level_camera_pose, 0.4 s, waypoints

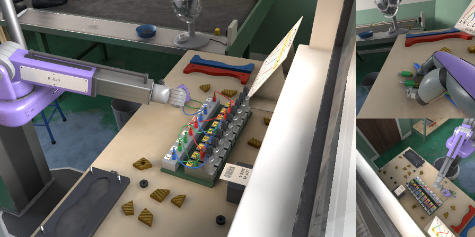R -68 948 1397, -48 70 53, 69 -6 72, 7, tips 16 30 122, 15 68 123, 6 36 87, -9 32 78, -18 32 70. Base. Camera 962, -3 61 79, 100 4 0
R483737599452570553569494572007t500500500i500500500m500500500r500500500l500500500 B500500500

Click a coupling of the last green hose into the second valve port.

R482739600449570550565493576000t499507498i502490498m500499498r500499498l501499499
